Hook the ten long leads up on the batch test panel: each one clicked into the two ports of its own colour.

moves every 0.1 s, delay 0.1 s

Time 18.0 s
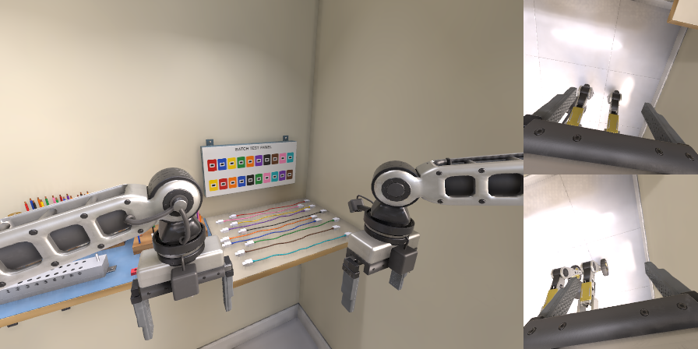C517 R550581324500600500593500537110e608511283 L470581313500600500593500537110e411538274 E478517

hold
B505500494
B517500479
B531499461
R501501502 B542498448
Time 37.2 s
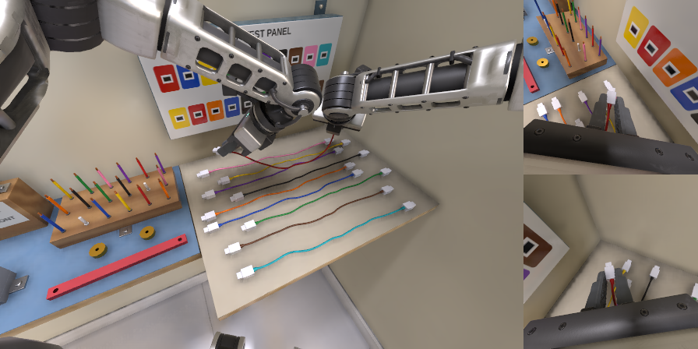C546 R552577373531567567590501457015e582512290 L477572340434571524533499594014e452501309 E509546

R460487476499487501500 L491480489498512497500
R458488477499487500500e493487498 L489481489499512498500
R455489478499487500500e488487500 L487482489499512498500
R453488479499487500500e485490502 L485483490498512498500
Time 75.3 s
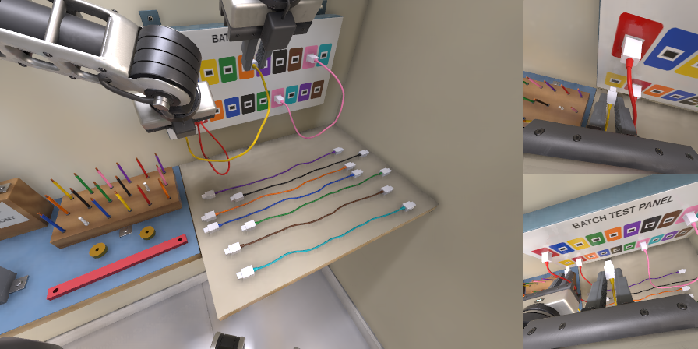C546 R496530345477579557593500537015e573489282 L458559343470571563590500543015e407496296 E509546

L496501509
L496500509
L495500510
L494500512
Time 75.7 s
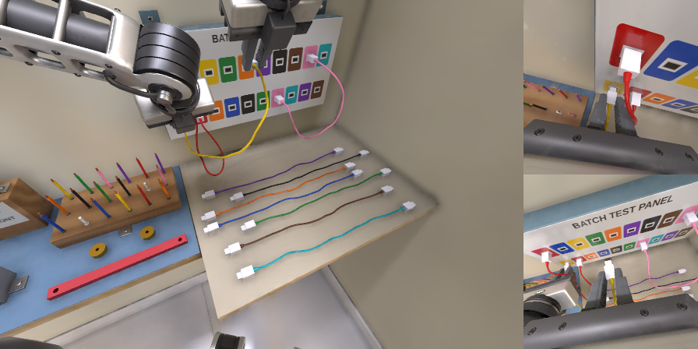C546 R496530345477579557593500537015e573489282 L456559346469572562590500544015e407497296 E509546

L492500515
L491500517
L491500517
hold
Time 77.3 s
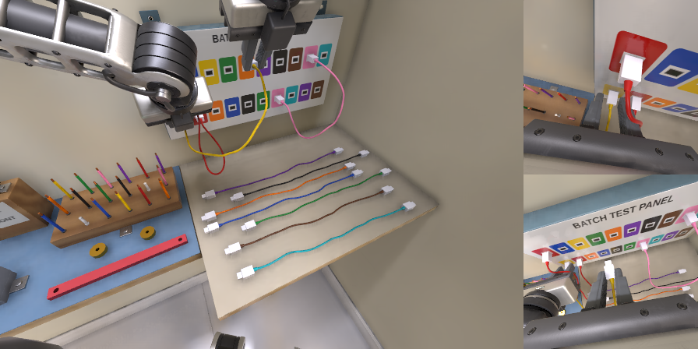C546 R496530345477579557593500537015e573489282 L455559348469572563590500544025e406498296 E509546

R496499503 L503492495
R492498505500499500500 L505484490
R489497507499499500500 L508474483e506484492
R486496508499499501500 L510466478e505479488
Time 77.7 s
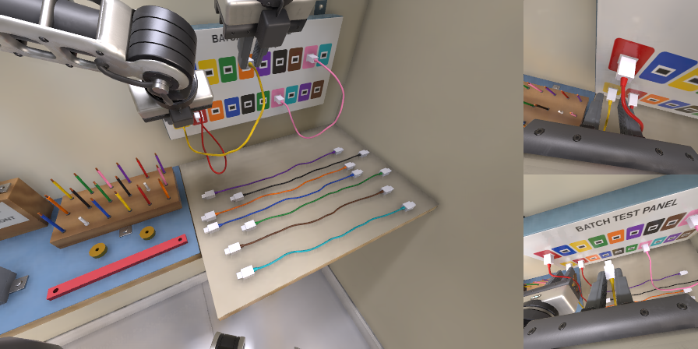C546 R493529347477579557593500538015e571490283 L457554345469571563590500545025e406496295 E509546

R482498506500499501500 L509463472
R480501504 L506464469501501500500
R478506500502500500500e482498502 L499470467501503500500
R478510496503501500500 L491476466500504499500
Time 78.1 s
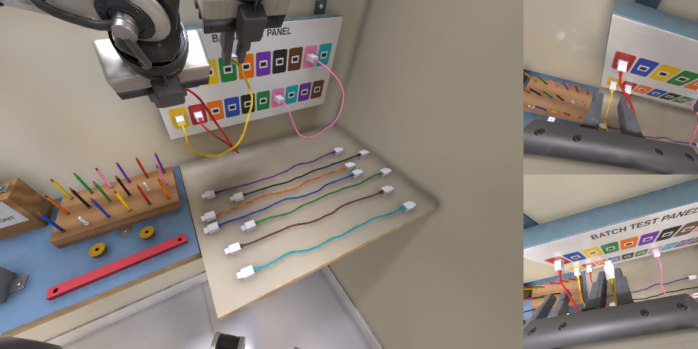C546 R486529349476579556592501539015e564491285 L460539332470571564590499543025e407488289 E509546

R480514498504501500500 L487482471499503499500
R484516503503501501500 L487486479498502499500
R490516507 L489489487497501499500
R494513508 L491492492497500499500
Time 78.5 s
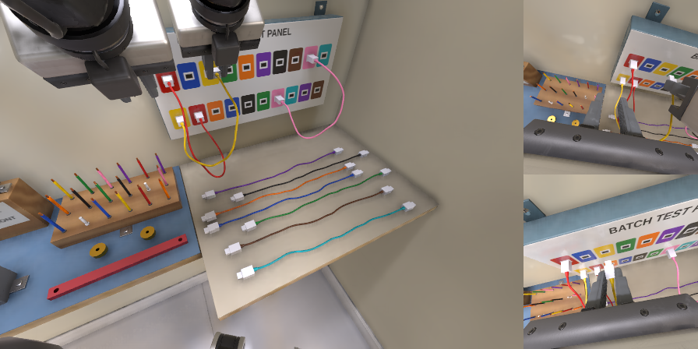C546 R478535349476576560593500537015e557491286 L455531321474572564592499539025e398487281 E509546

R497507505 L495496496
L498499499
hold
hold
R498500504501499500500
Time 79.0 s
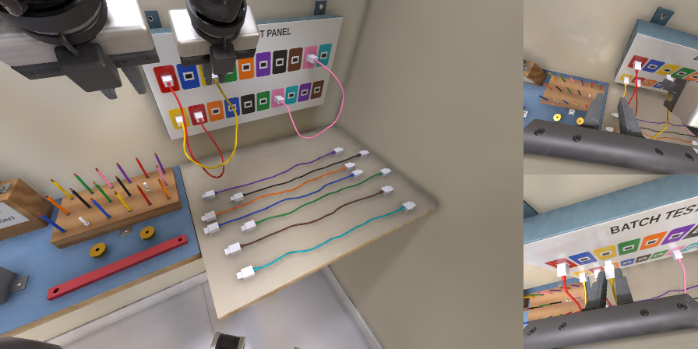C546 R477538351476576560593500537015e555494288 L453530320474574562592499539025e395488278 E509546

R496500508
R495500509
R495500508
R496500509
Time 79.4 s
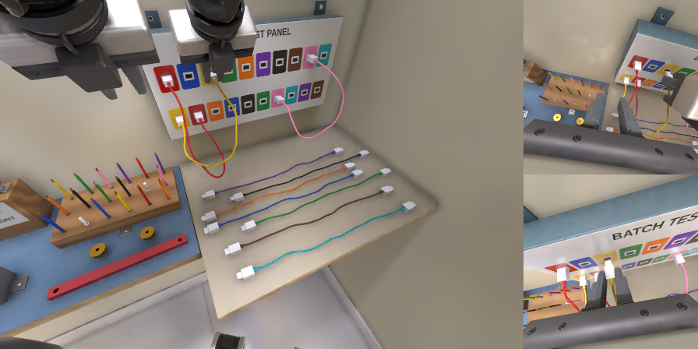C546 R476538354475576560592500538015e554495288 L453530320474574562592499539025e395488278 E509546

R495500512
R494500514
R494500516
R495500513
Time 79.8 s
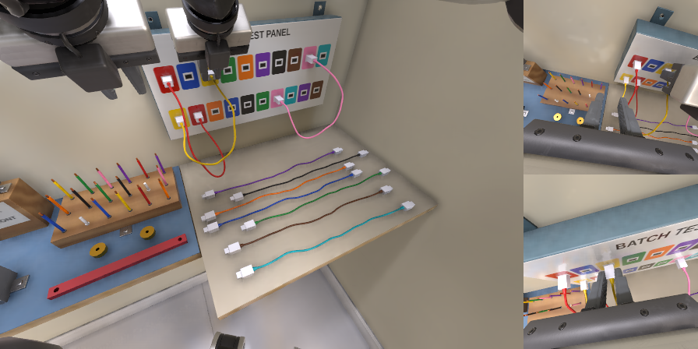C546 R474538357476577559592499538015e550497290 L453530320474574563592499539025e395488279 E509546

hold
R495500513
R495500512
R498500506
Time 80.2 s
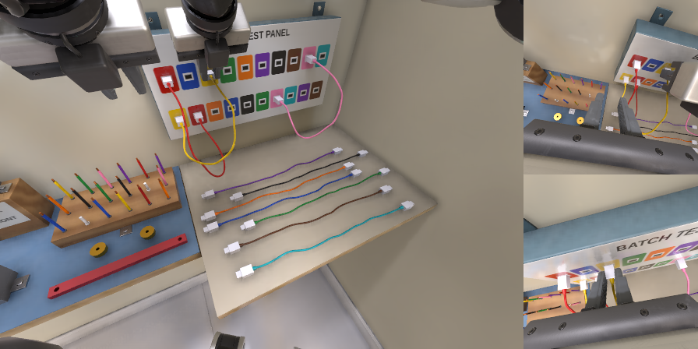C546 R474538357476578558592499539015e549498291 L453529320474573563592499539025e395488279 E509546

R501500500e507492496
R501500498e505493496
Re502498499
hold
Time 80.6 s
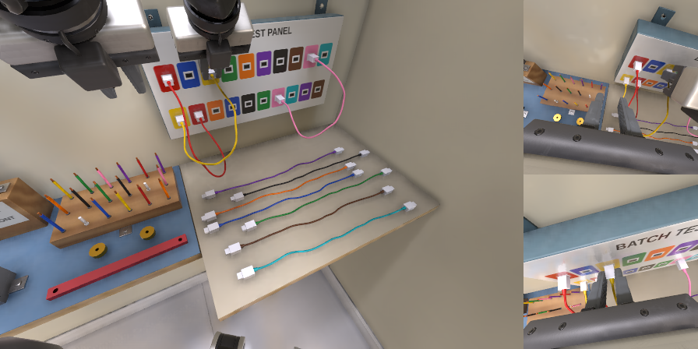C546 R474538356475576560592499538015e551495288 L453529320474574562592499539025e395488278 E509546

hold
R501499498500500500511
hold
hold
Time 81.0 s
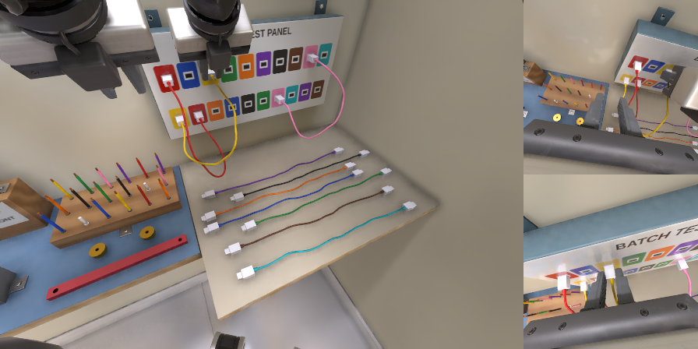C546 R474538356475576560592500538026e552495289 L453530320474574562592499539025e395488278 E509546

hold
hold
R502495496 L503500500499498500500
R506490490500501500500 L506500500498495500500
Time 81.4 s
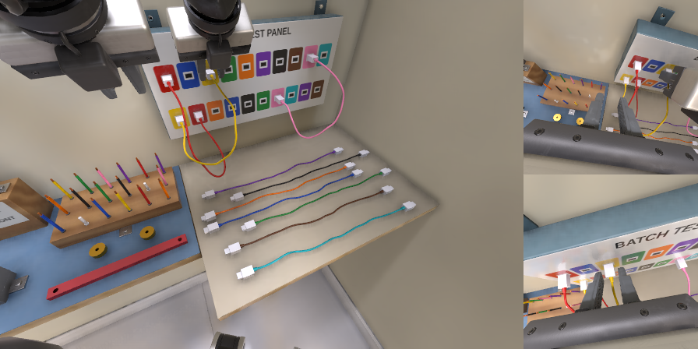C546 R475537356475576560592499538026e552495289 L453530320474574562592499540025e395488278 E509546

R513488486500502500500 L509499500497492500500
R521489485499503500500 L511500499497490499500
R529490485499505500500 L513500498497489499500e524485507
R535491484500506501500 L515500497496488499500e526485507
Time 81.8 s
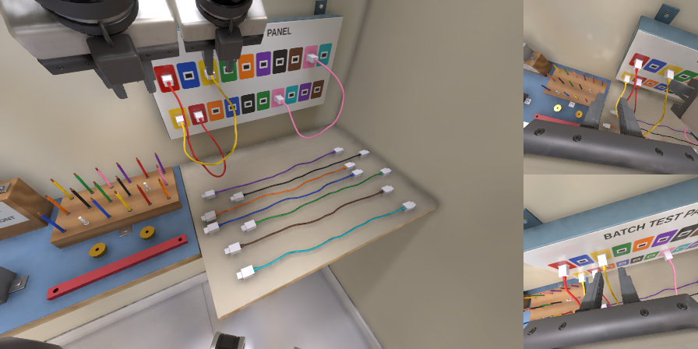C546 R481532350477576561594500535026e558491286 L457530320467577555586500551025e402484281 E509546

R541493483500507501500e535486484 L517499495496487498500e528486508
R545495483499508500500 L519500494496487498500e529487508
R547497483499510500500 L521501491497487499500e532485503
R549499483499511500500 L522502489497486499500e533483498
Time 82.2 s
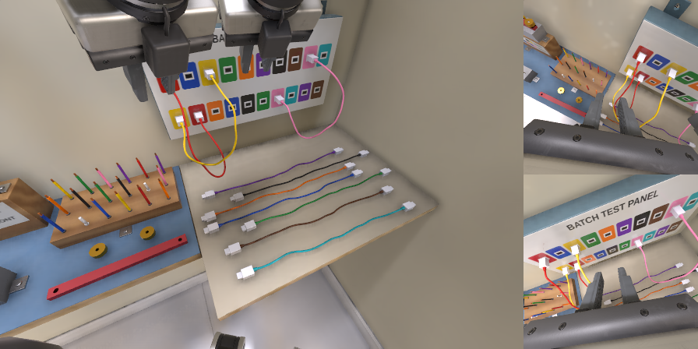C546 R499530342483576563597501524026e572486280 L465530317459580544575502566025e414478284 E509546

R551502484499511500500 L523503487498486498500e532486498
R552506485499512500500 L523505487498487498500e530491502
R551510487499513500500 L523509486498487499500e530495505
R551514489499513500500 L522514486499488499500e531497505
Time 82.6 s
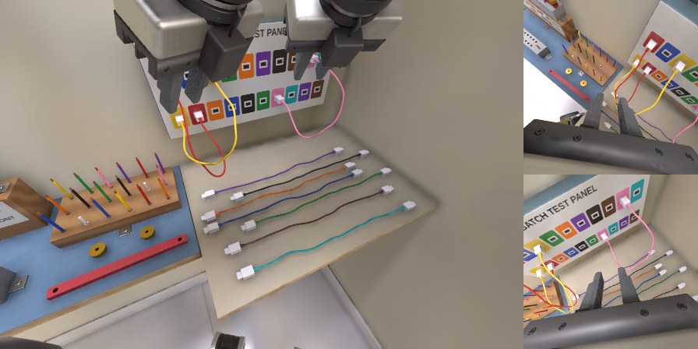C546 R521531335494576564600502507026e588484271 L474531312453582532560503580025e428472284 E509546

R550519492499513499500 L522520486500488499500
R548524494499514499500 L521524486500489499500
R545529498499515500500 L520529488501489500500
R544532501499515500500 L519533490502490501500
